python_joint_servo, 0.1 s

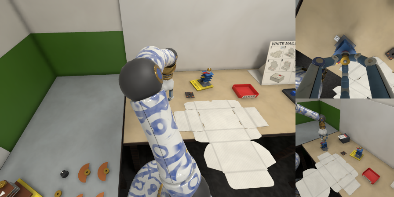R joints -32 35 -60 101 33 65 51, 502 -87 129, 0 1 -100, 2 -100 -1, 20, tips 0 -17 146, 16 11 146, -15 10 146. Torso joints 487. Base. Head -15 47. Camera 17 130 691, 66 -17 -73, -26 -97 0
arm.servo_j([-0.567, 0.605, -1.047, 1.759, 0.582, 1.129, 0.886])
arm.gripper.move(0.020)
arm.move_thumb(0.000, -0.017, 0.146)
arm.move_index(0.016, 0.011, 0.146)
arm.move_middle(-0.015, 0.010, 0.146)
torso.move(0.487)
base.move(0.000, 0.000, 0.000)
head.move(-0.258, 0.822)

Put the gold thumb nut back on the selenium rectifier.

arm.servo_j([-0.623, 0.667, -1.150, 1.764, 0.669, 1.165, 1.301])
arm.gripper.move(0.005)
arm.move_thumb(-0.001, -0.009, 0.142)
arm.move_index(0.008, 0.003, 0.142)
arm.move_middle(-0.007, 0.003, 0.142)
